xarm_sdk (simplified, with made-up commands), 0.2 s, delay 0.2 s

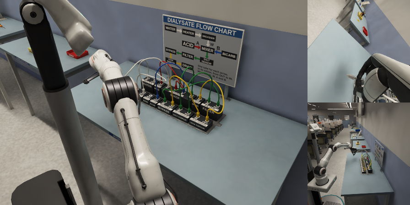R 329 782 110, 37 -8 -93, 19 98 0, 0, tips 25 56 155, 26 74 157, 9 64 89, -15 61 79, -31 60 72. Base. Camera -130 -328 836, 44 69 -57, 83 -56 -5
arm.set_servo_cartesian([328.8, 782.5, 109.6, -179.7, 22.1, 169.1])
arm.set_gripper_position(0)
arm.move_thumb(24.8, 55.5, 154.6)
arm.move_index(26.5, 74.2, 157.0)
arm.move_middle(9.1, 64.0, 88.8)
arm.move_ring(-14.6, 60.8, 79.3)
arm.move_little(-31.2, 59.8, 72.1)
base.move(0.0, 0.0, 0.0)

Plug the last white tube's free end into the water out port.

arm.set_servo_cartesian([417.0, 729.4, 164.6, -173.9, 49.3, 178.0])
arm.move_thumb(26.8, 74.4, 144.6)
arm.move_index(30.4, 56.2, 146.0)
arm.move_middle(9.1, 64.1, 88.8)
arm.move_ring(-14.9, 61.3, 79.0)
arm.move_little(-30.2, 58.9, 72.0)
base.move(0.1, 0.0, 0.0)
